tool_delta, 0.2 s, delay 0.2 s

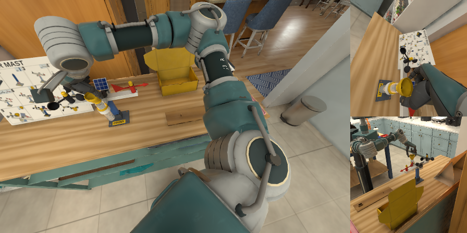R -301 305 302, 7 97 24, -96 0 28, 32, tips 15 14 124, 15 78 126, 6 44 63, -10 42 56, -22 42 51. Base. Head -44 56. Camera 560, 0 83 56, 100 0 0

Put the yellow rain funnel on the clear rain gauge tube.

R500502503500500500485t500510499i502490499m500500500r500500500l500500500 B500500500 E501500
